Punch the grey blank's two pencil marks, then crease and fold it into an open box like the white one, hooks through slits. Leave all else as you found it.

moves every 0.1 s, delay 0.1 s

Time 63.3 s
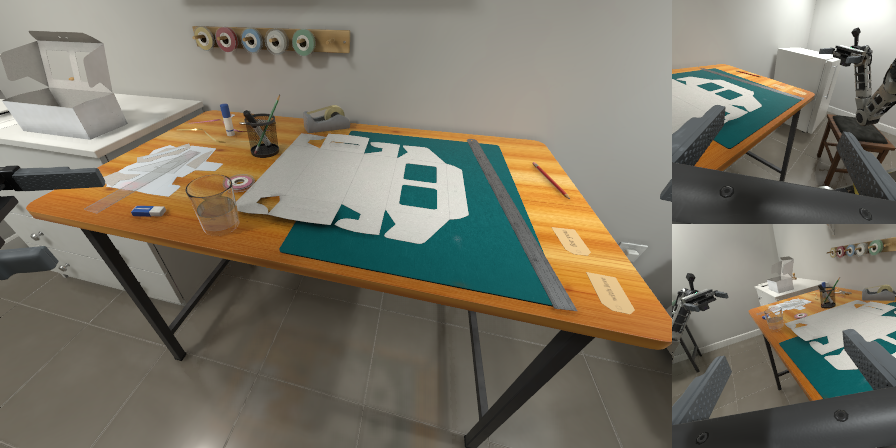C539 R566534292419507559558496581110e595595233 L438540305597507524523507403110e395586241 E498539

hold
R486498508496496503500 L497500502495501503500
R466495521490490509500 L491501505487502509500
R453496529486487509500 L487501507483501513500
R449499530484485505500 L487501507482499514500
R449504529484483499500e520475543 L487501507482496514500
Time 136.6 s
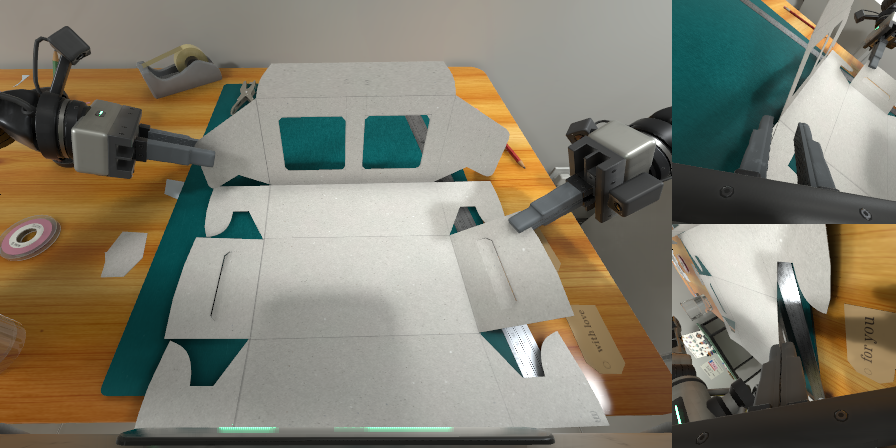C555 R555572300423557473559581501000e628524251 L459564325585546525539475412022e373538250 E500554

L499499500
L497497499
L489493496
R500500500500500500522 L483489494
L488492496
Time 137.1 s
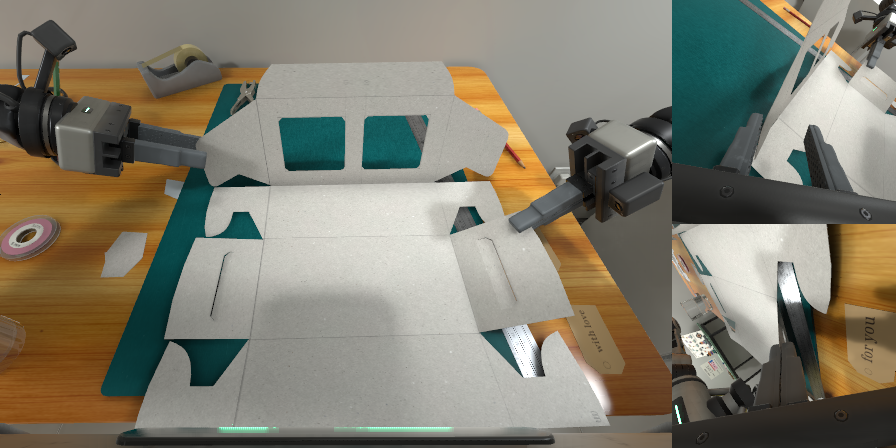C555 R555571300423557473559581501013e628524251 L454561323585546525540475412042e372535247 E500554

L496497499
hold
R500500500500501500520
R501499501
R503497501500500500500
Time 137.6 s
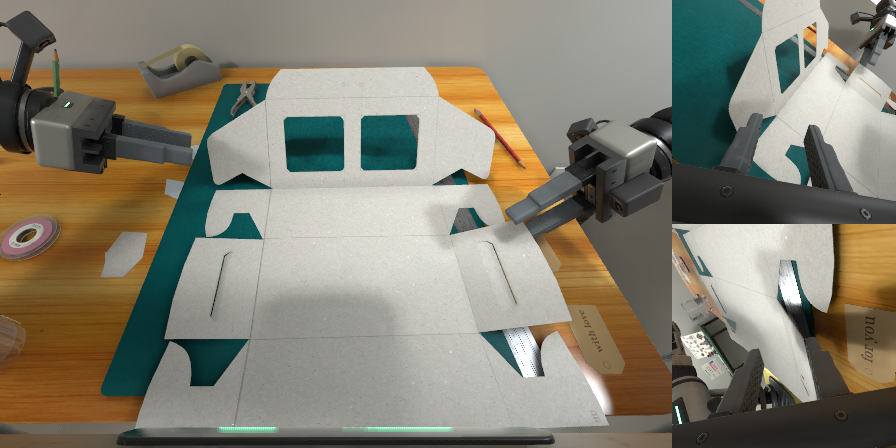C555 R555571300422557474559581501042e628524251 L453560323585546525539475412042e371534246 E500554

R510491503
R516487505
R512491504
R504497502
hold
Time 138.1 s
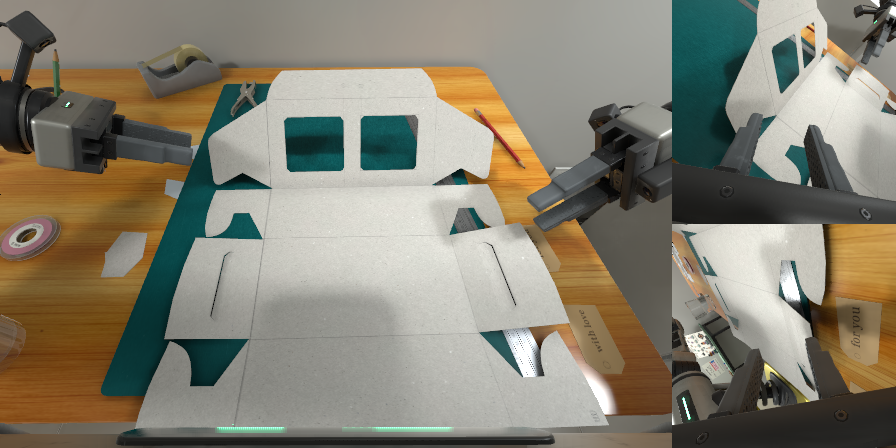C555 R561567301422557473559581501042e628524250 L453560323585546525539475412042e371534246 E500554

hold
L502495515513510509500
L503489529527520517500
L504489536531524521500e518517548
L504493536529525523515e522508551
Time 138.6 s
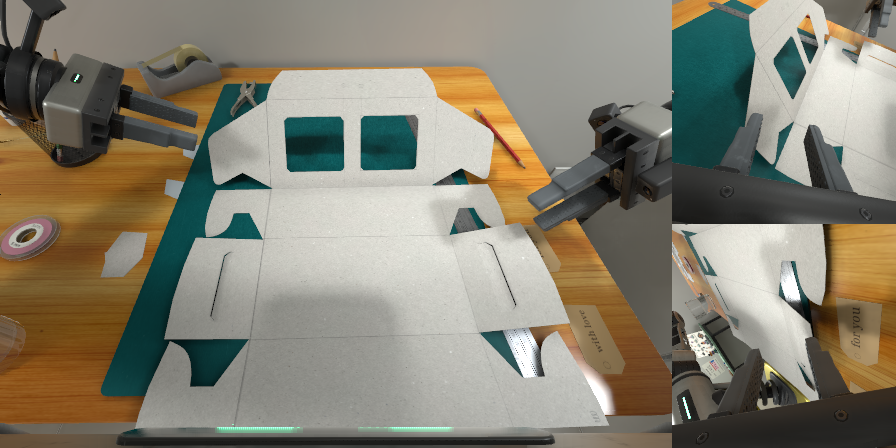C555 R560567301422557473559581501042e628524250 L454557333580556521518510402042e376540260 E500554

L503498537527526524500
L503502537525527524522
L502506537523528525500
L502510536521529527500
L501514535518529528500
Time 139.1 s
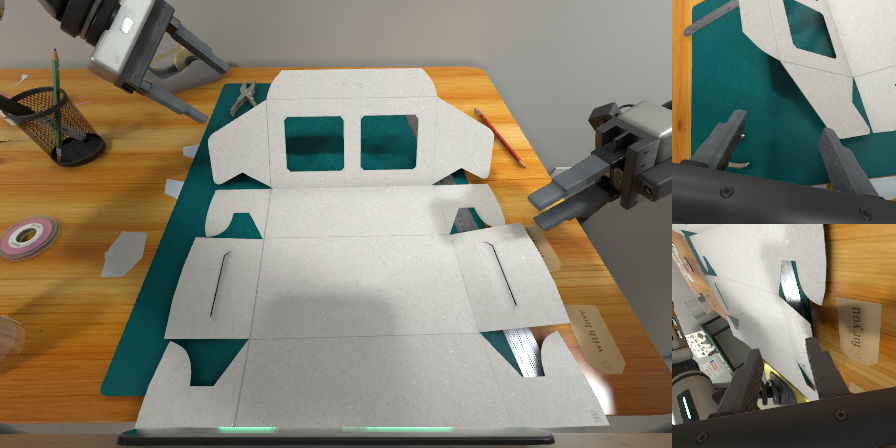C555 R560567301423557473559581501042e628524250 L456558353557581515454546424072e392539285 E500554

L500517534516529529500
L499520533514529530500
L498522532512529531500
L497524531510529533500
L497523529508527532500
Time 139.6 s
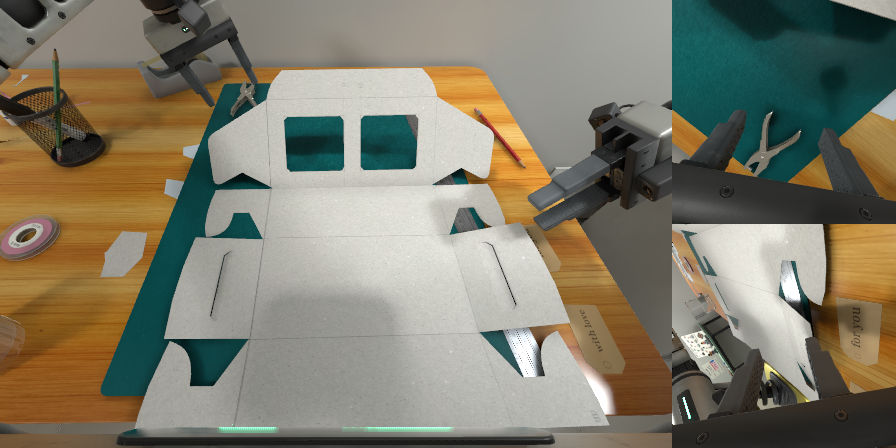C555 R560567301423557473559581501042e628524250 L456569371513598516405517474072e413531301 E500554

L498514518504516520500
L499505506502505507500
hold
L499502500
R500500500
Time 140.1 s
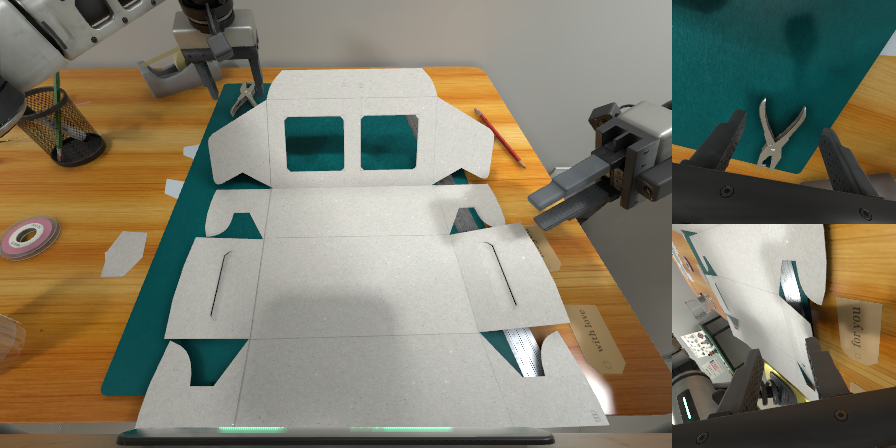C555 R560567301422557473559581501042e628524250 L455572376497598519401500489072e420529304 E500554

hold
hold
L500502499
hold
hold
hold
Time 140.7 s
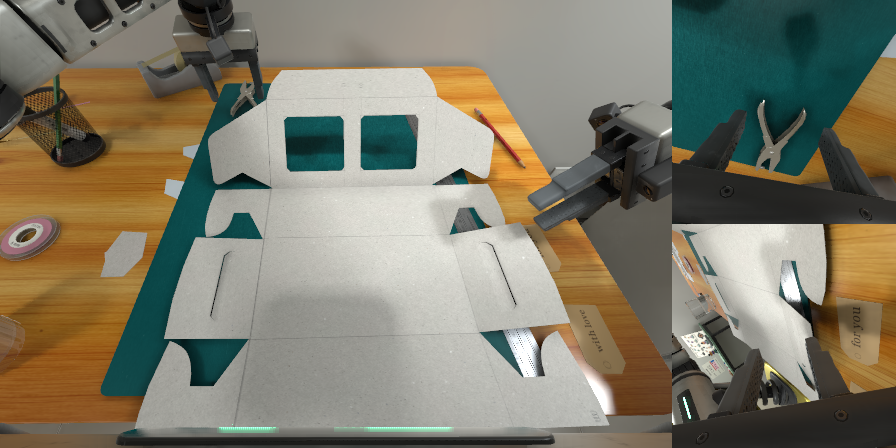C555 R560567301422557473559581501042e628524250 L455573375498598519401500489072e419530303 E500554

L500511504
L500522507
L500524506
L499518504
L500510503
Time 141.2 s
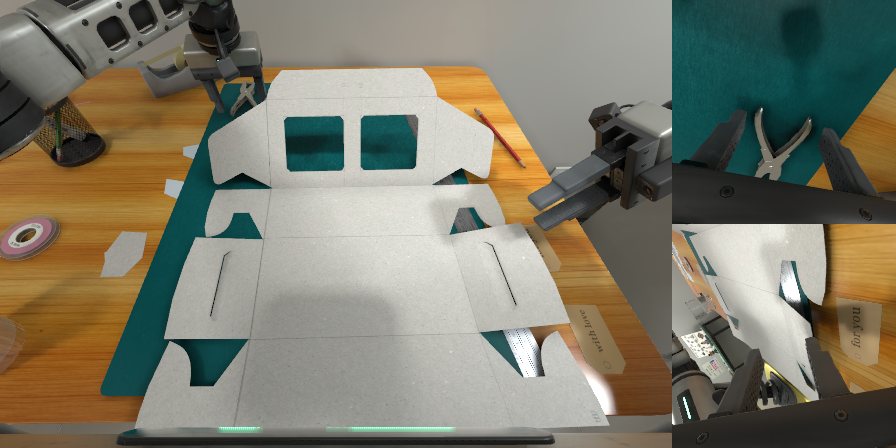C555 R560567301422557473559581501042e628524250 L455582378498598519401500489072e421533304 E500554

L500504501
hold
L500500500500500500486
hold
hold
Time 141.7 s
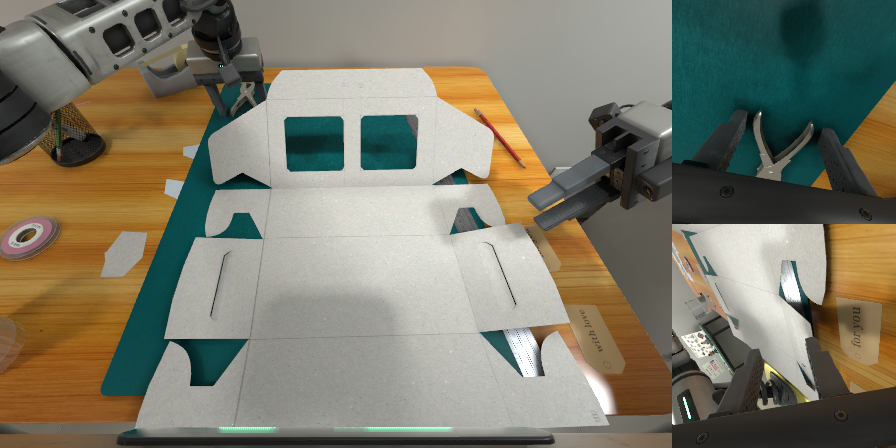C555 R560567301422557473559581501042e628524250 L455582378498598519401500489058e422534304 E500554

hold
L500500500500500500494
hold
L500500500500500500490
L500500500500500500490
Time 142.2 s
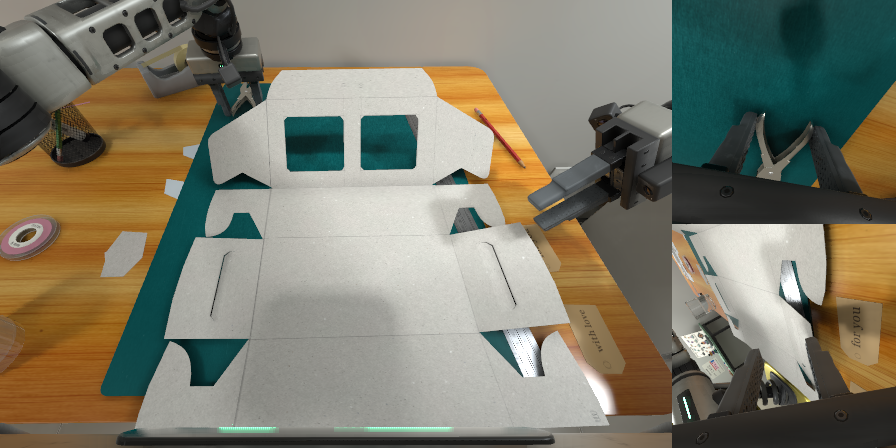C555 R560567301422557473559581501042e628524250 L455582378498598519401500489044e422534304 E500554

L500500500500500500493
hold
hold
hold
L500500500500500500490
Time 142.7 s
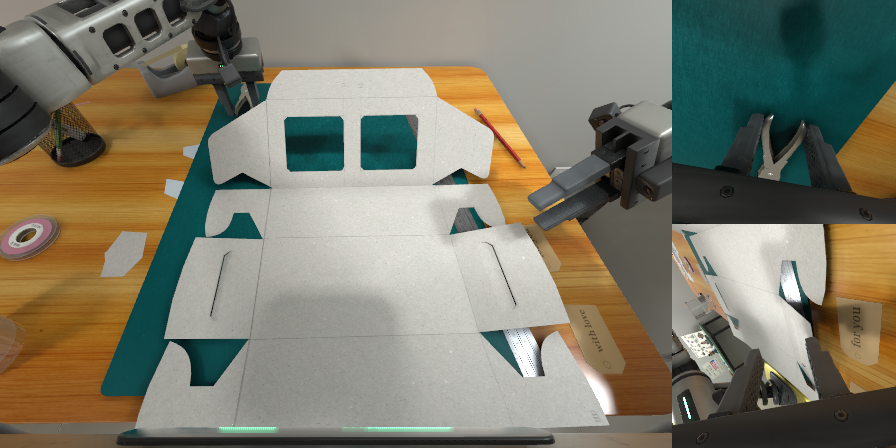C555 R560567301422557473559581501042e628524250 L455582378498598519401500489041e422534304 E500554

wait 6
L500499500
hold
hold
hold
L500480500
R498498502502499500500 L501462500500498498500
R491490512510495500500 L509459498498491489500
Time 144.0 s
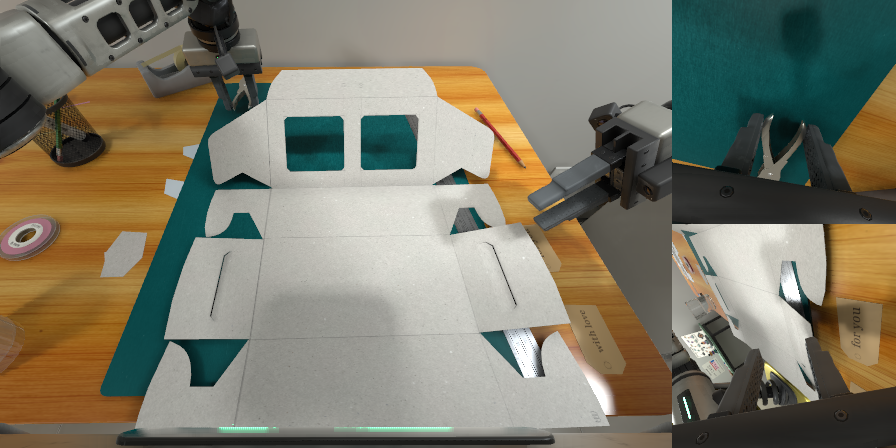C555 R560567302423557473559581502042e628523250 L455574378499598519401501488040e422530304 E500554

R482481523519490500500e494488520 L517467495496483480500
R478477529524487501500e491484526 L520470495494479476500
R477477530524487503500 L521470495493479475500
R477478530523488505500 L522470494491479475500
R476478530523488507513 L522470494489480476500
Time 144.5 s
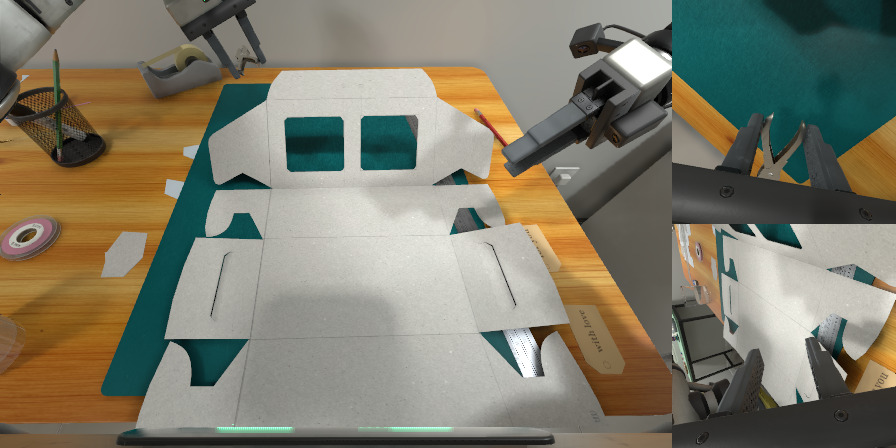C555 R549556316425564482550573546042e624517263 L466557375534593513421536451040e420527304 E500554

R475477530522489509500 L522470494487481477500
R474478530521490510511 L524471494485481477500
R474478531520490512500 L524471493483482477500
R474479531519491514500 L524472493482483477500
R473480531518493515500 L525473493480484478500
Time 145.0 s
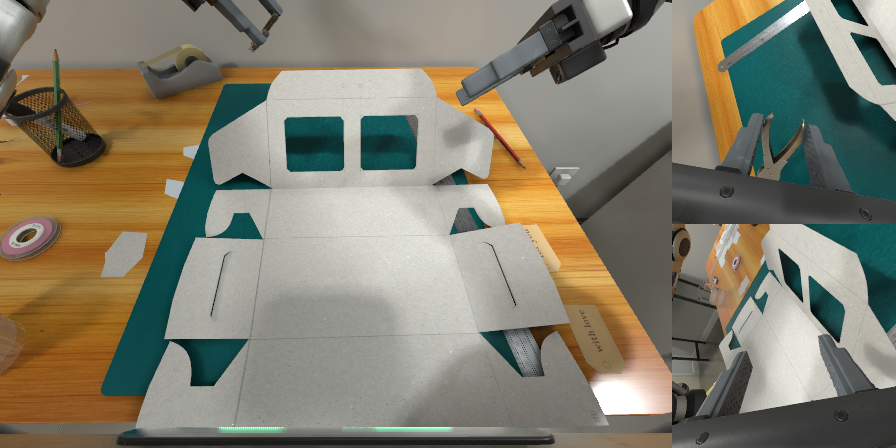C555 R535543333416553489524555580066e616516276 L478541372568573507463542417040e421528304 E500554

R473480531517494516500e483507523 L526473493479486479500
R473480532516496518500e481510524 L526474493478487479500
R473481532514497519500e480513522 L526476492477488479500
R473482532512499519500 L528477491476490479500
R472482533511501520500 L529479491475491480500
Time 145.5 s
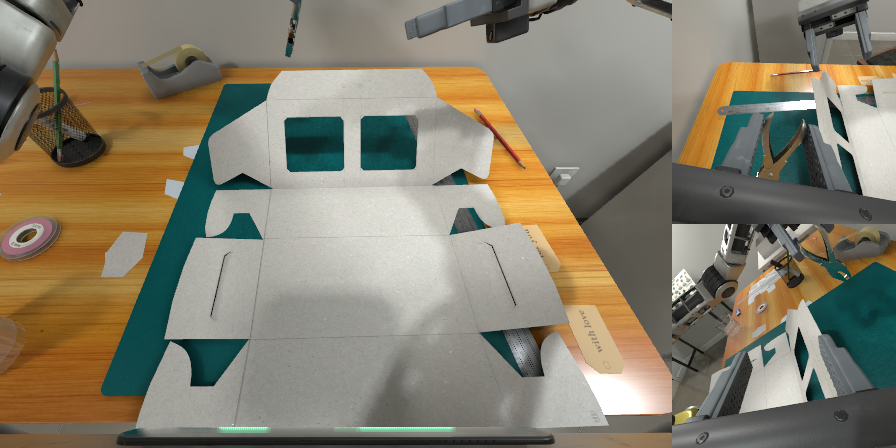C555 R520533351403525493502535594066e605522290 L493527367590543500496510401040e423533304 E500554

R472484533510502521500 L530482491474493480500
R475486531508503520500 L528486492475495481510
R485491519504503512500 L517492495484497489504
R495497506 L506497498495499496507
R500499500500501501500
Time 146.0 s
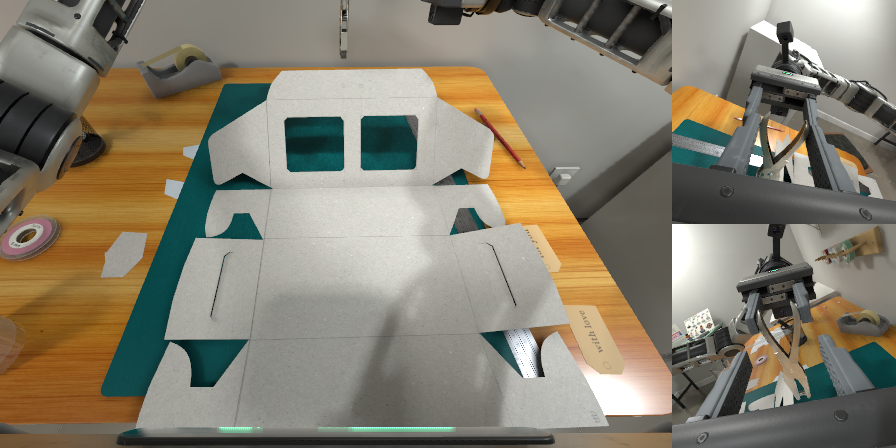C555 R510527363400499498498524597066e593531298 L504521364598518498502476403050e426540304 E500554

L500501500500500500504
hold
hold
hold
R493505499497500500500 L499505499498500501500
R485509497494500501500 L499508499495500501500
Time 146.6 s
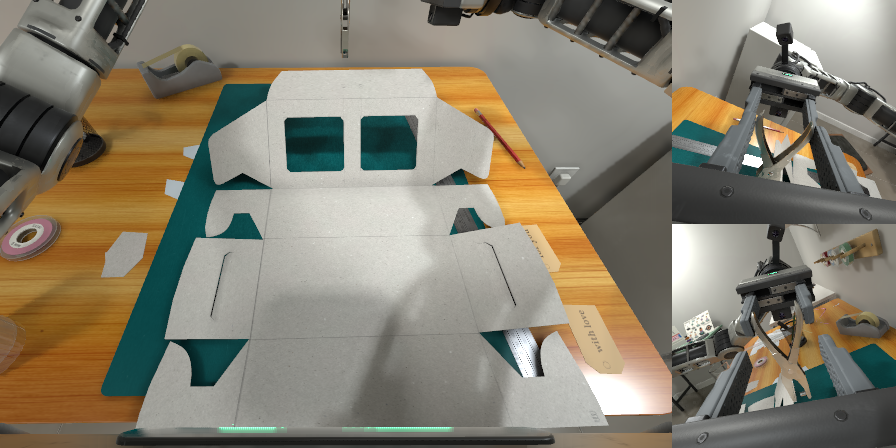C555 R509527363400498499498524597066e593531298 L504521364598518498502475403054e425541304 E500554

R479507497 L499507499
R480502499 L500503499498501500500
R487503500497500500500 L500504500497500500500
R496506500494500500500 L500506501495500500500
R500507501 L500507502495500500500
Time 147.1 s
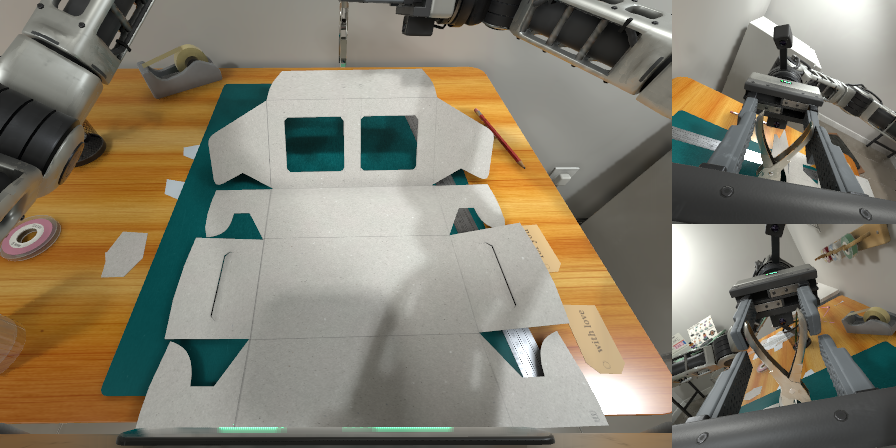C555 R501530362400497498498532595066e590533299 L504525364598519496502469405054e425542304 E500554

R500506502497500500500 L501506503497500500500
R500507501495500500500 L500508502496500500500
R500509499493500500500 L500509500493500500500
R500512497490500500500e504500497 L500512499489500500500
R501513497489500499500 L500514499488500500500
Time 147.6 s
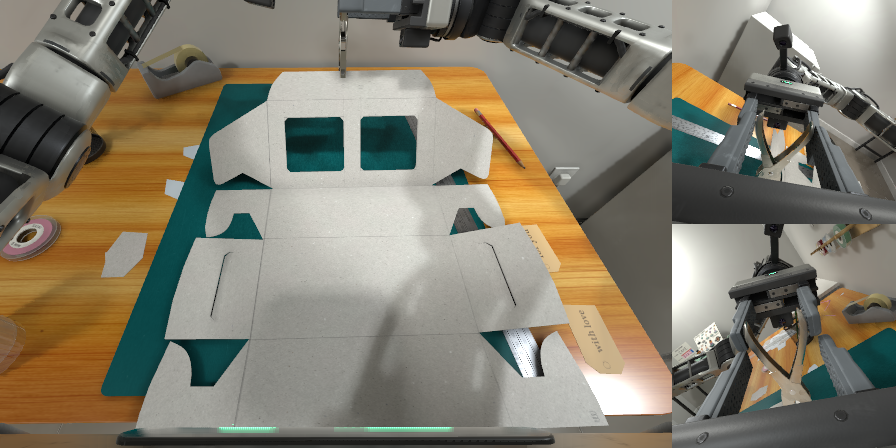C555 R501535362400497499498542591066e590535299 L504529364598519494502458409054e427543304 E500554

R501508498493500499500 L500509499493500499500
L500503499
L500500500500500500500
hold
hold
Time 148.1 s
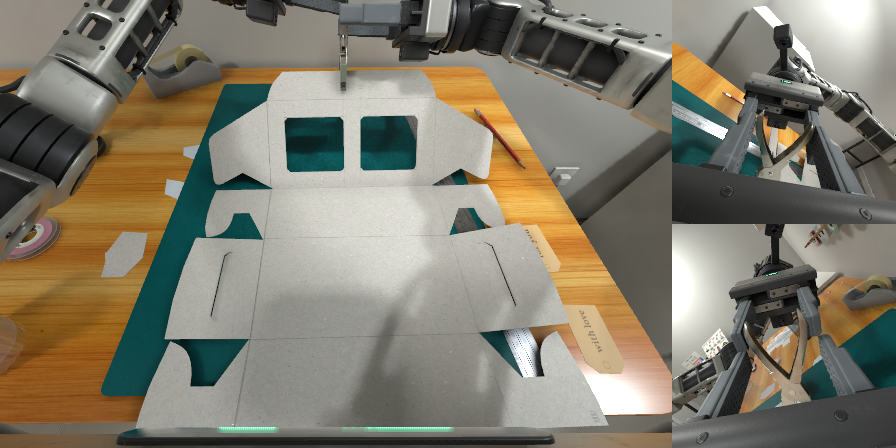C555 R501537361400498499498550587066e591535299 L504532364598517492502450413054e427545303 E500554

hold
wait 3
R500500499500500500460 L500500500500500500490
R500500499500500500460 L500500500500500500490
R500500500500500500460 L500500500500500500490
R500500500500500500490 L500500500500500500490
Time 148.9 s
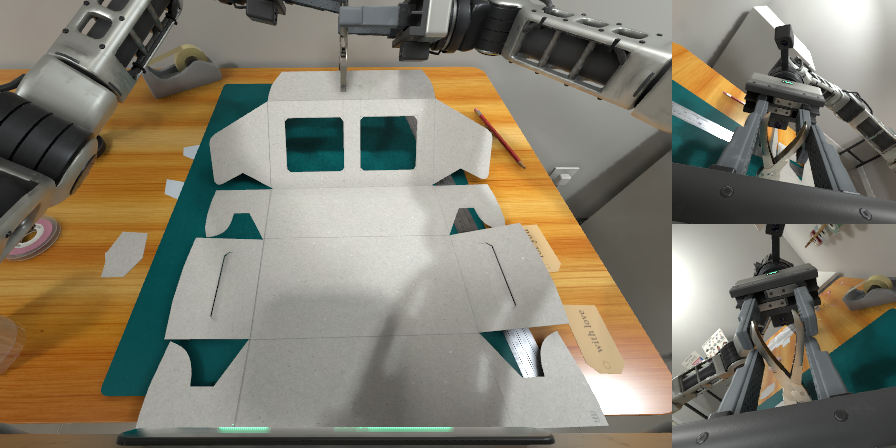C555 R501537361400498499498549587040e591535299 L504532364598518492502451413046e427545303 E500554

R500500500500500500490 L500500500500500500490
R500500500500500500490 L500500500500500500490
R500500500500500500490 L500500500500500500490
R500500500500500500490 L500500500500500500490
hold
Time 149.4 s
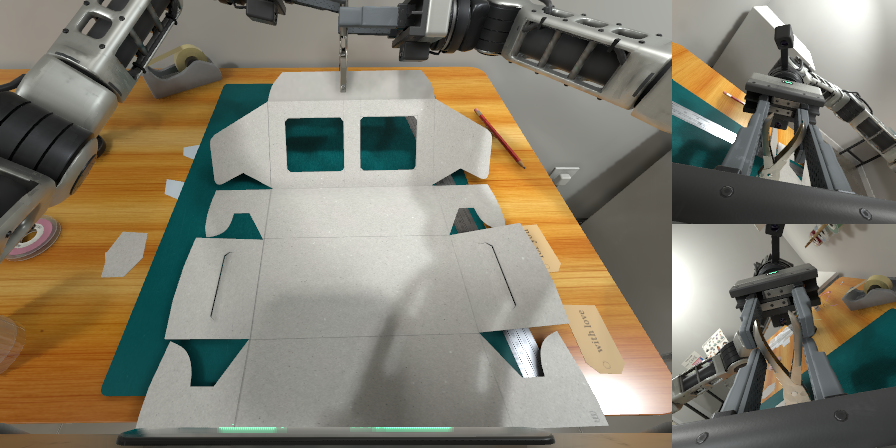C555 R501537361400498499498550587036e591535299 L504532364598518492502451413040e427544303 E500554

hold
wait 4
R500500500500500500504
hold
R500500500500500500524 L500500500500500500510
L500500500500500500504
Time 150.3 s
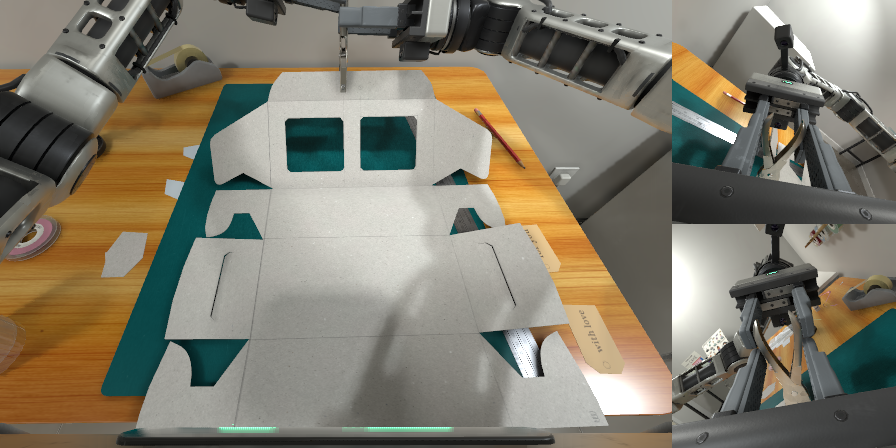C555 R501537361400498499498550587051e591535299 L504532364598518492502451413040e427544303 E500554

hold
hold
L500499500500500500503
hold
L500500500500500500504
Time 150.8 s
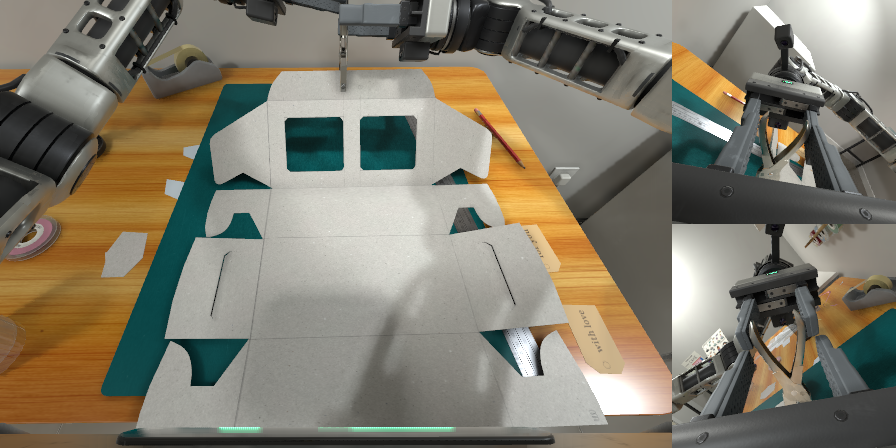C555 R501537361400498499498550587060e591535299 L504532364598518492502451413050e427544303 E500554

hold
R500500501
R500501502 L500501502
R503502502 L503502503
R509501502 L509501502
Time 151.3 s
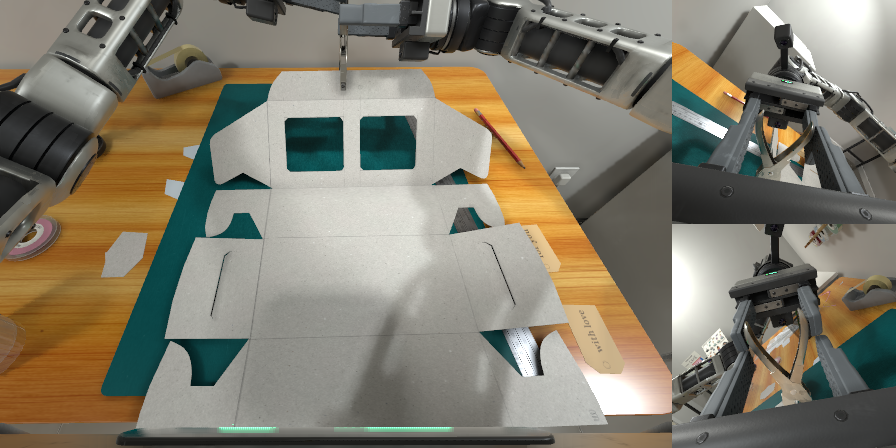C555 R501538361400498499498550587060e591535299 L504533365598518492502451413055e428544304 E500554

R514500501 L514500500
R515500500 L515500500
R511500500 L511500500
hold
hold
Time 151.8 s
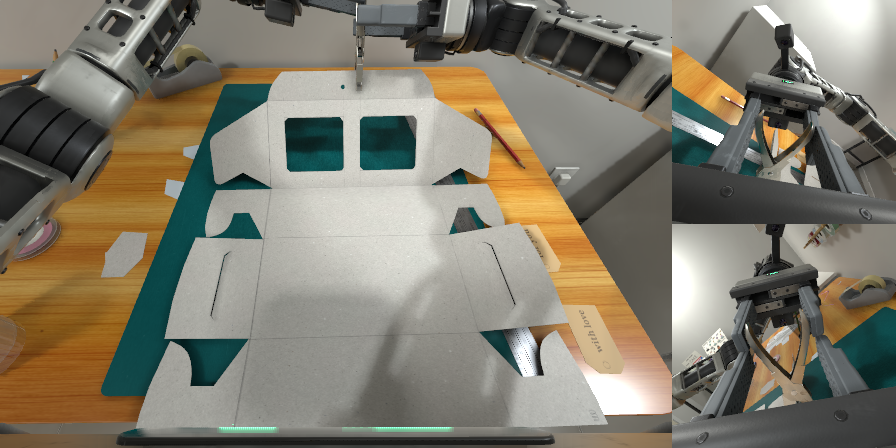C555 R507538362400498499498550587060e593535297 L510533365598518492502451413055e431544305 E500554

hold
R500500500500500500460 L500500500500500500490
R500500500500500500460 L500500500500500500490
R500500500500500500460 L500500500500500500490
R500500500500500500490 L500500500500500500460
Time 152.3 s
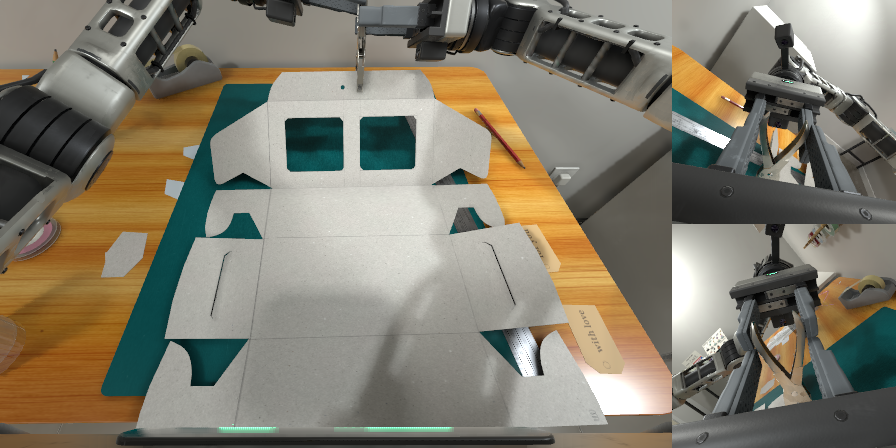C555 R507538362400498499498550587041e593535297 L510533365598518492502451413046e431544305 E500554

R500500500500500500490 L500500500500500500490
R500500500500500500490 L500500500500500500490
R500500500500500500490 L500500500500500500490
R500500500500500500490 L500499500500500500490
hold
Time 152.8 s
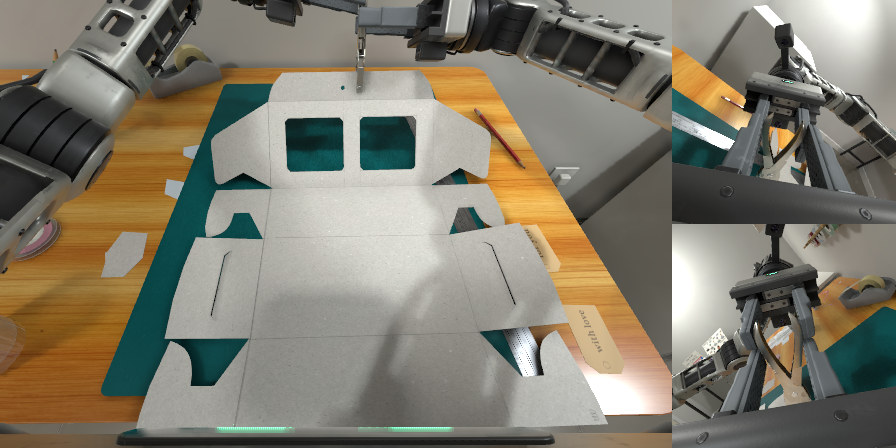C555 R507538362400498499498550587037e593535297 L510533365598518492502451413040e431544305 E500554

hold
L500500500
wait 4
R500501500500500500524 L500500500500500500510
L500500500500500500504
hold
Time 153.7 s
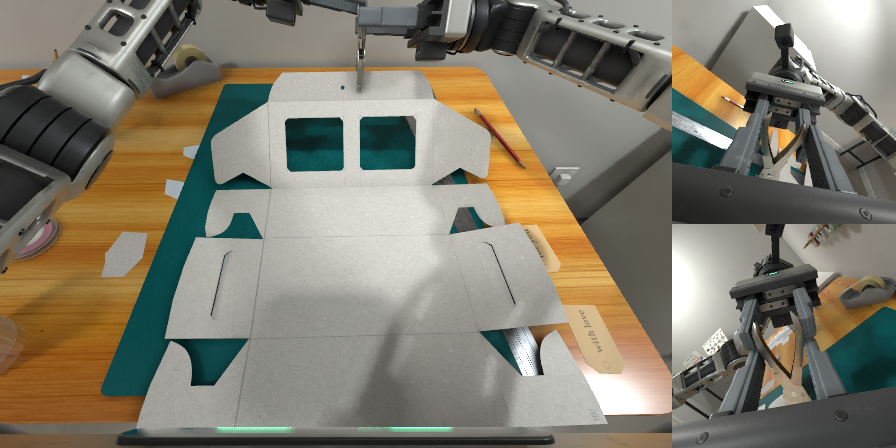C555 R507538362400498499498550587061e593535297 L510533365598518492502451413051e431544305 E500554

hold
L500499500500500500503
hold
L500500500500500500506
hold
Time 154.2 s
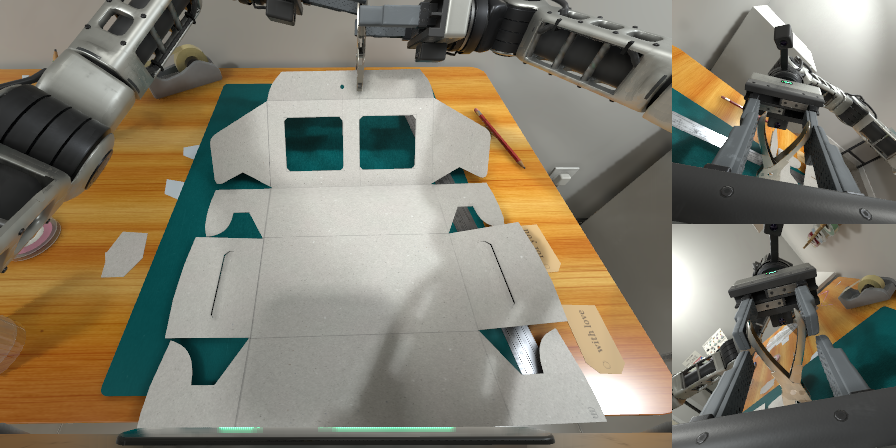C555 R507538362400498499498550587061e593535297 L510533365598518492502451413055e431544305 E500554

L500501501
R500501502 L500501502
R500499503502500500500 L500498502502500499500
R500493503507500500500 L500492501506500499500
R500488502510500500500 L500487500510500500500
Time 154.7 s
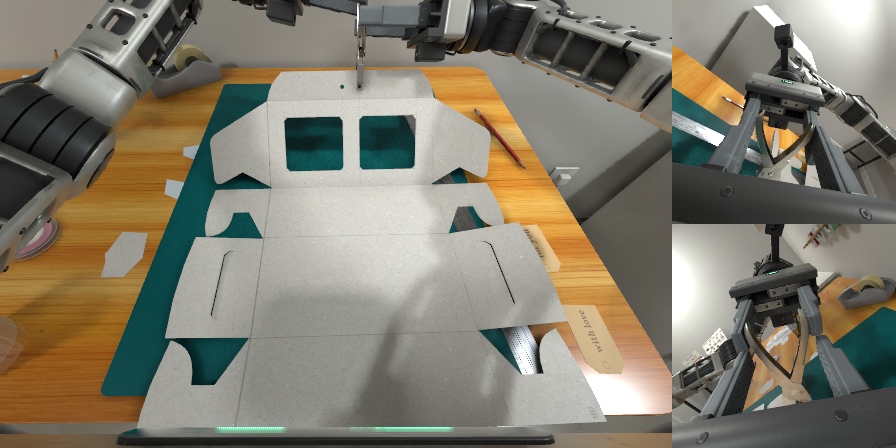C555 R507538363400498499498547588061e592535298 L510533366598517493502453412055e432543305 E500554

R500487502510500500500 L500486500511500500500
R500487502510500500500 L500487500510500500500
R500487502511500500500 L500487500510500500500
R504490501509500501500 L500489499508500500500
R513496500 L500494500504500500500
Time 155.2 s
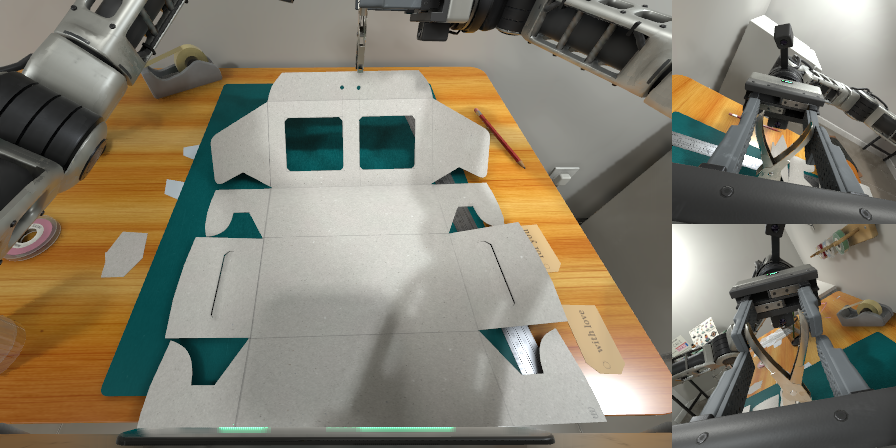C555 R507531364400498499498529596061e592533299 L510525366598519496502471404055e430540305 E500554

R519500501
R521501501 L500500500
R515501500
R507500500
hold
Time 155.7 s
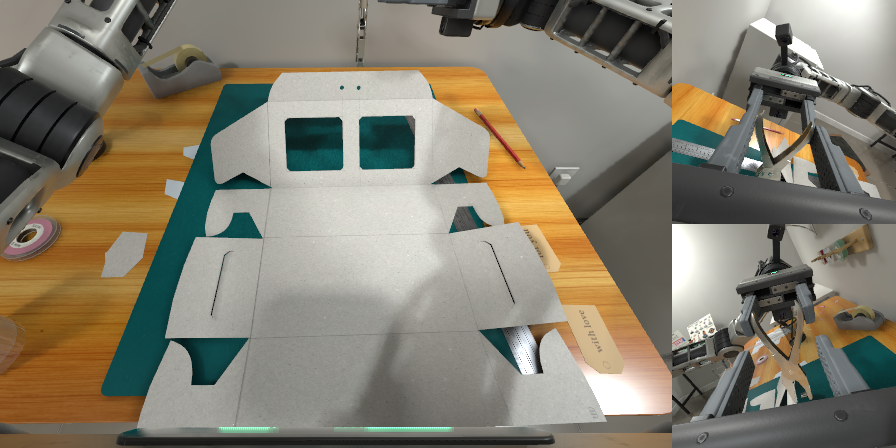C555 R516530364400497499498527596061e595533297 L510525366598519496502473404055e430540305 E500554

hold
hold
R520512493498496495500 L500500500500500500490
R541524486495493490497 L500500500500500500490
R549529484492493488500e515495490 L501500500500500500490
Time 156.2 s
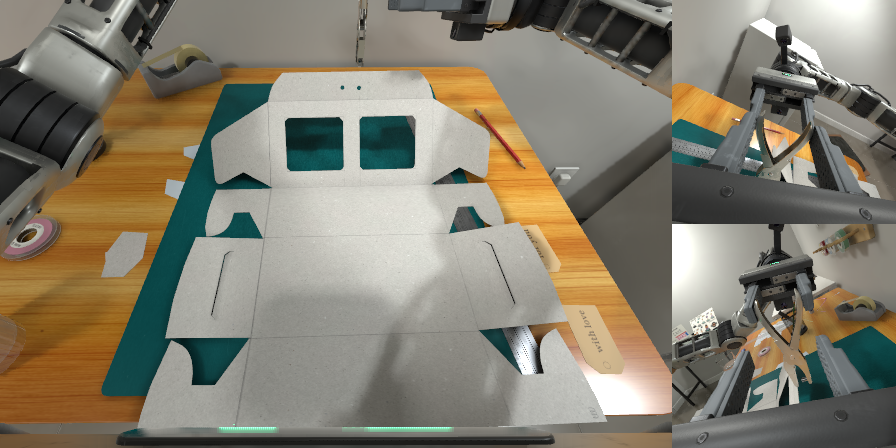C555 R524535361400504494495531595058e598533295 L510525366598519496502473404046e430540305 E500554

R546530483491493487478e512492492 L498500500502500501490
R543530483491494487500 L486503502512502507490
R541530483489495486500 L474507504523505513490
R540532482487496485500 L469509506528507516500
R541536480485497484500 L469512506528508517500
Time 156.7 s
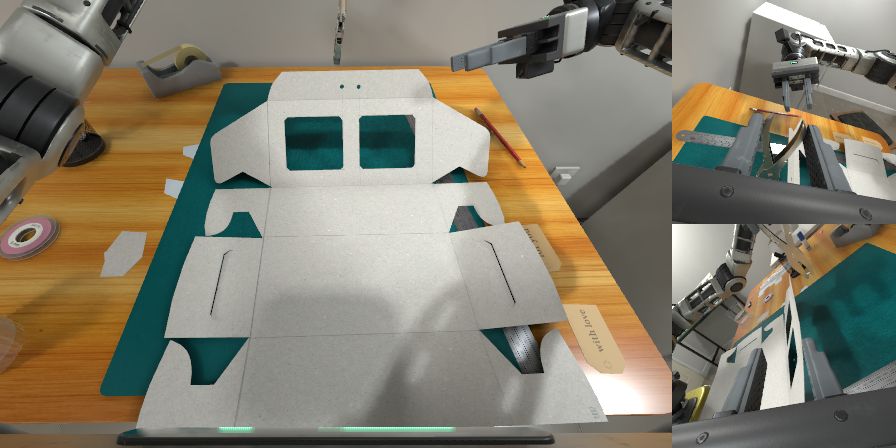C555 R548552352405526481497550586036e603530291 L501527367593535498498501400040e427535305 E500554

R539540478483498483500 L470514505528510517500
R534540478482499483500 L469516505527511518500
R517531482486500487500 L470518505525512518500
R501522487492500493500 L471519505524514518500
R489515491497500497500 L471521505524516519500
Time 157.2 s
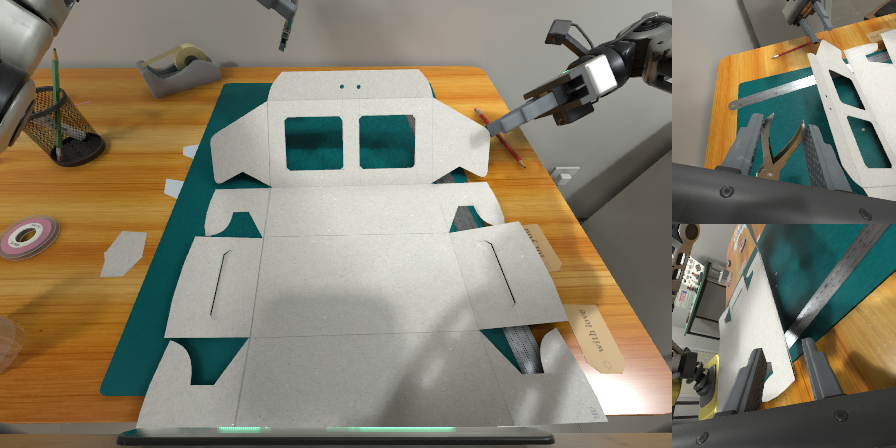C555 R561570342414542471511570570036e607532287 L484536370577564505469544415040e421529304 E500554

R485511493499500499484 L471522505523517520500
R489505495 L472523505521518520500
R496500498500500500476 L473524505519519520500
R499498499 L473525505517520521500
R500497498501500500494 L474526504516521521500
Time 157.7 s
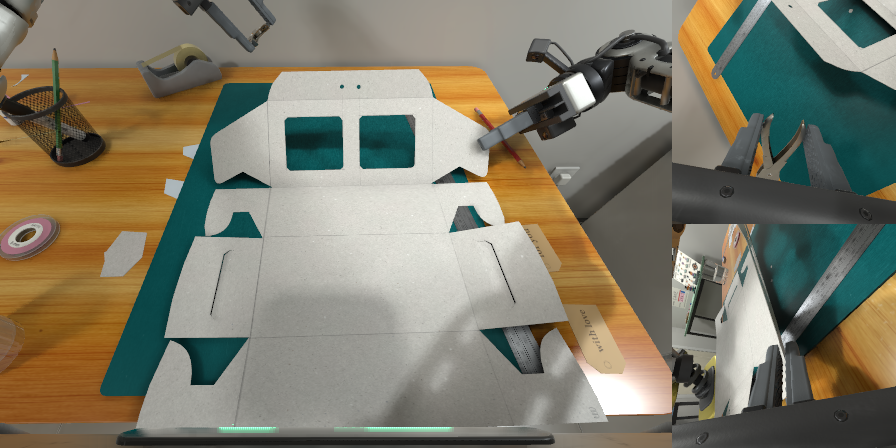C555 R556572340415543470512571569005e608532286 L469549373551585511427550453040e418527303 E500554

R500497497 L474527504514522522500
R500499497 L474528504512522522500
R500499497 L475527504510523522500
R500499498 L475527504509523522500
R500499499 L478528504507522521500
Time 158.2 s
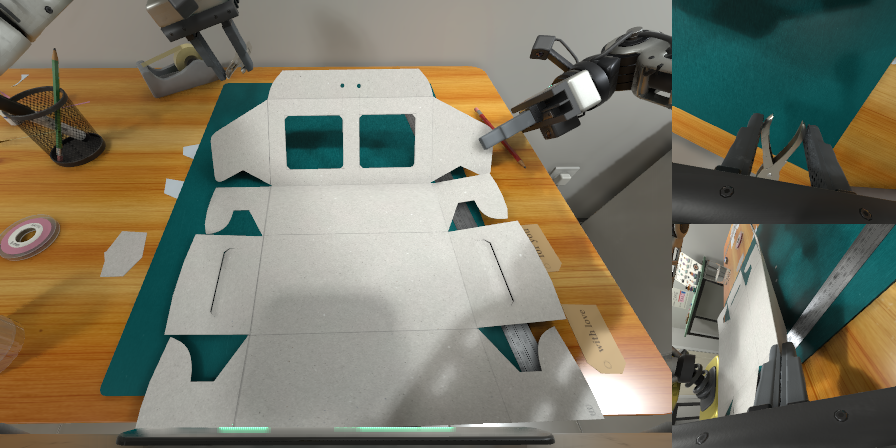C555 R556571338414543471511571570000e610531284 L455564375519597516402519500040e416528302 E500554

L481529503504519518500
L488530502503511512500
L495530501502505505500
L499524500
L500516500500500500510
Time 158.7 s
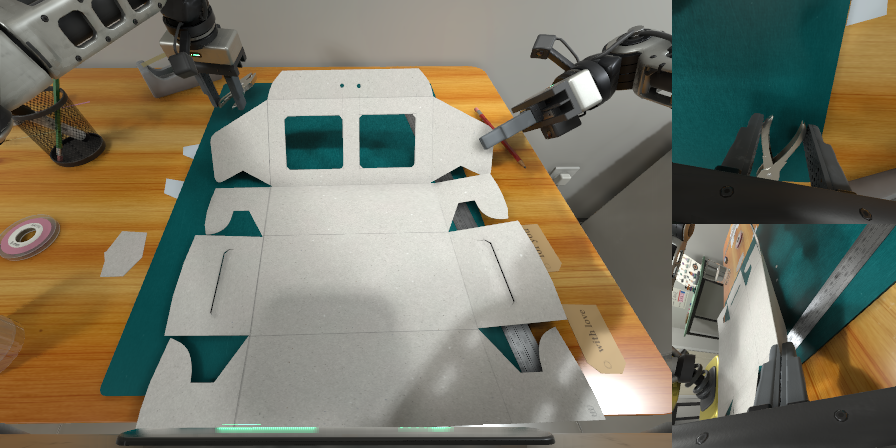C555 R556570338414543471511571570000e610531284 L449580376504598519402500520040e415534301 E500554

L501508500500499500504
L501502500500500500509
hold
hold
hold
L500500500500499500512
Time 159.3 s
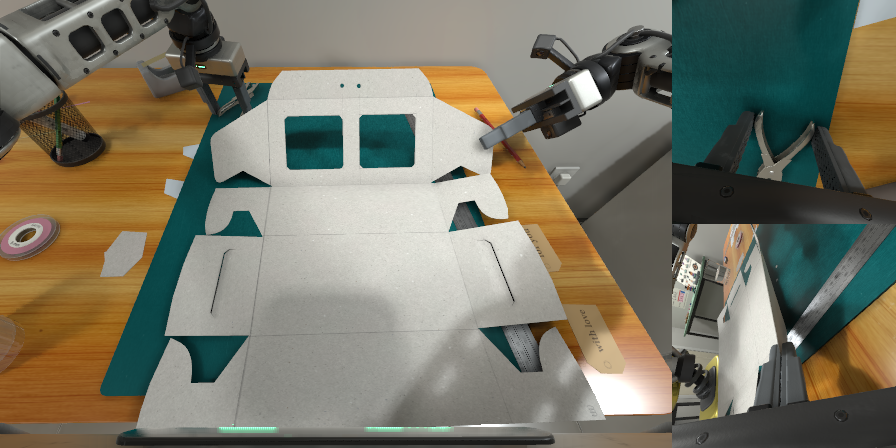C555 R556570338414543471511571570000e610531284 L449582376503598519402500520058e415534301 E500554

hold
L500499500
L500493500
L500484500
L500473500
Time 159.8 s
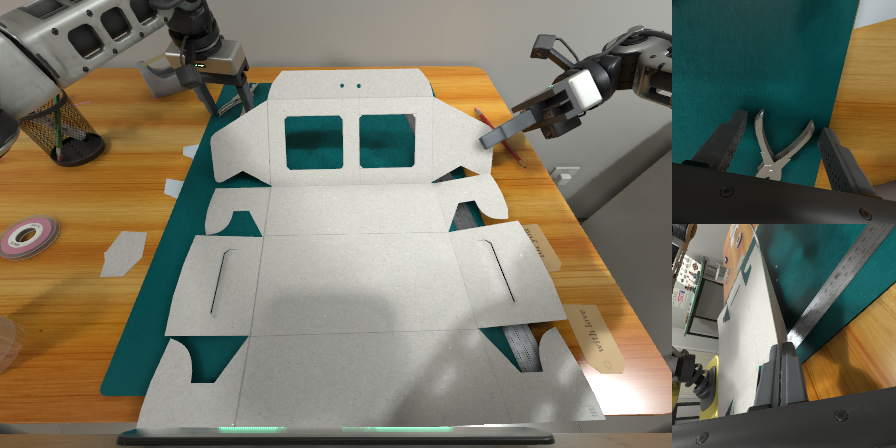C555 R556570338414543471511571570000e610531284 L449580376503598519402500519070e415533302 E500554

L500467500
L500477499
hold
hold
hold
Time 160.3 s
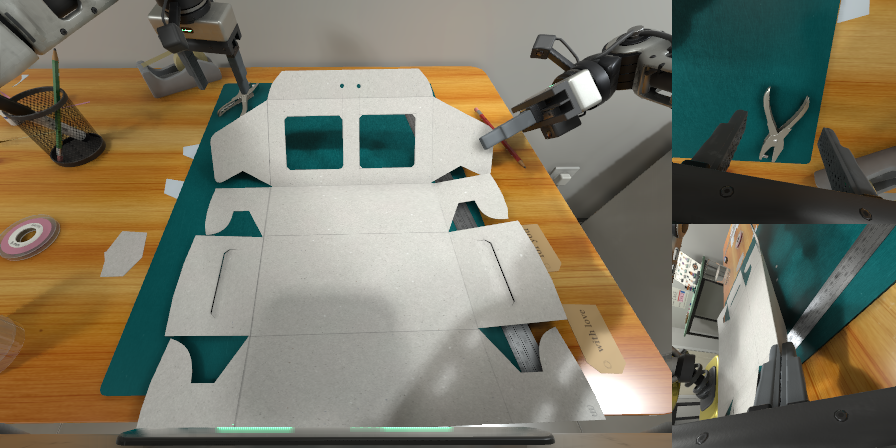C555 R556570338414543471511571570000e610531284 L449569376503598519402500519070e415528302 E500554

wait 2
L504495499499483496500
L508489497498465492500
L510486495498459491500
L510487495497458491500
L510487495497458491500
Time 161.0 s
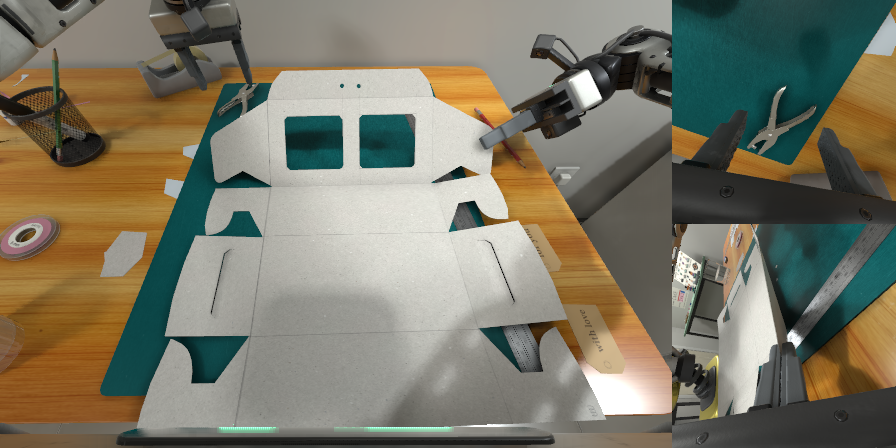C555 R556570338414543471511571570000e610531284 L453565374505598518405510470070e417527303 E500554

L511487495497458491500
L511488495497458491500
L511489495496458491500
L511489495496458491500e505501503
Re499496502 L511489494496458491493e505502503
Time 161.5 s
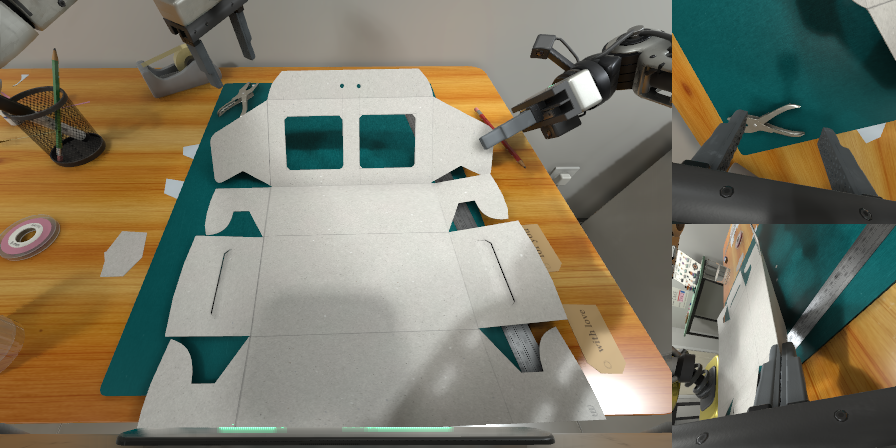C555 R556570338414543471511571570000e610531284 L458558372508598517458518411070e419526303 E500554

L511489494496459492500
L511489495495459492475
L512490495495458492500
L513490494495458492484
L513491493495458492500
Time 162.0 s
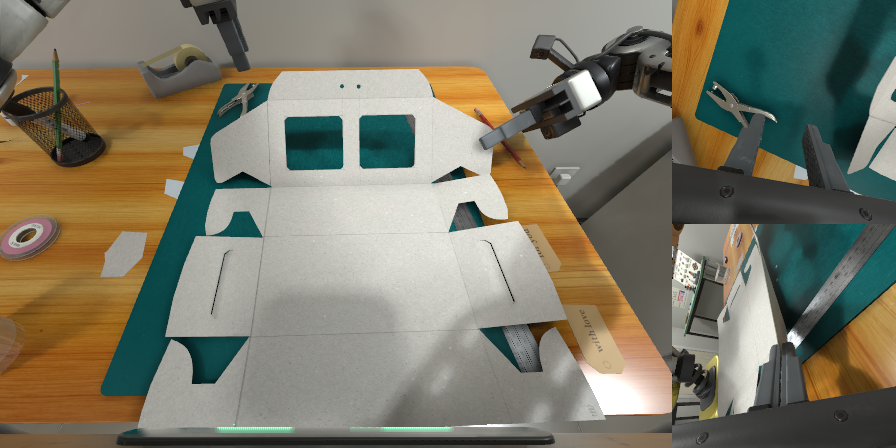C555 R556571338414543471511571570000e610530284 L465553368510598515536511407024e422525305 E500554

L513491494495458492500
L513492494494458493500e505494501
L514493493494458493500e504493501
L514494493494458493500e503495500
L514495493494458493500e505493502
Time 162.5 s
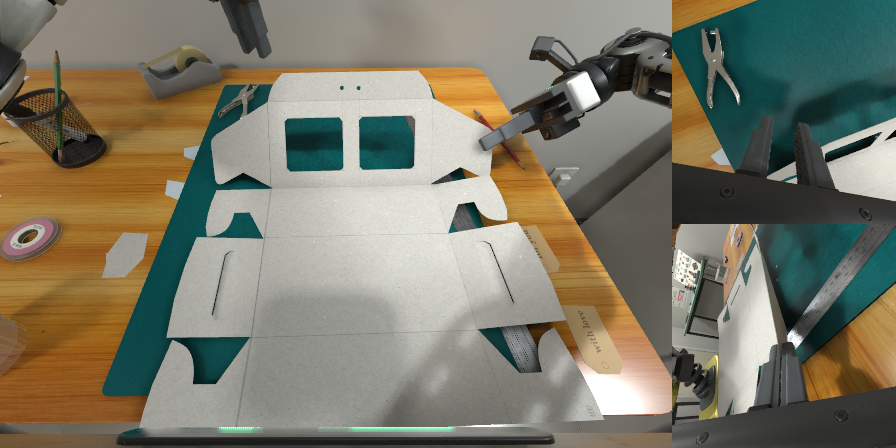C555 R556571338415543471511571570000e610531284 L472549365512598514592494460022e425524305 E500554

L514494493493458493500e505494501
L515495493493458493500
L515497493493458493500e503495500
L515499493493458494500e502494499
L515499493493458494500
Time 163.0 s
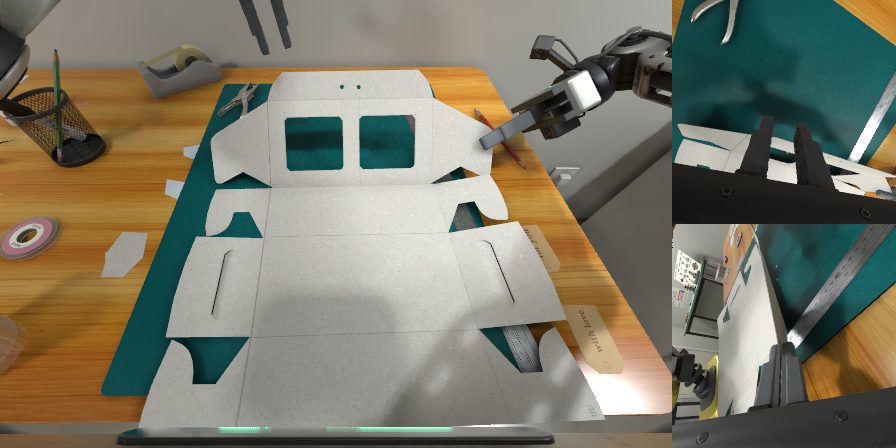C555 R556571338415543471511571570000e610531284 L480546361515598512590482539022e427520306 E500554

L516500492493458494500
L515501492493458494500
L514503493492458494500
L514504494492460494500
L514507494493463495500
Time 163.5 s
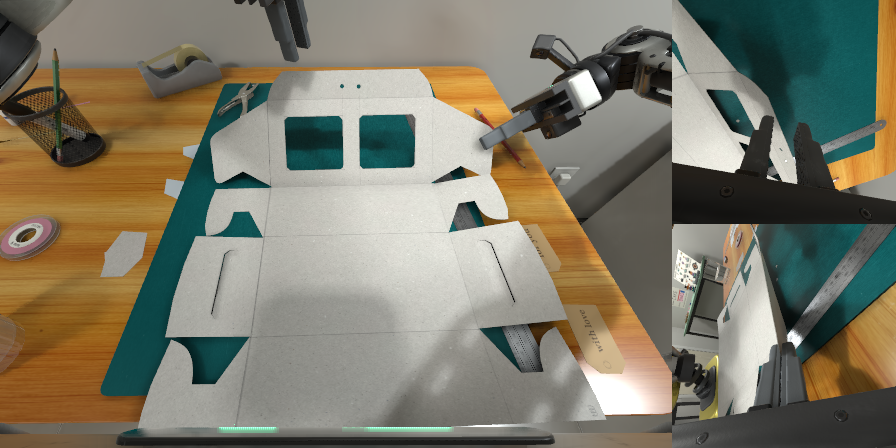C555 R556571338415543471511571570000e610530284 L488546357516598511534484593022e431521306 E500554

L512512496495472496500
L508517498497483498500
L505517498499492499500
R500500500498501499500 L503515497
R499499501490505493500 L501514501
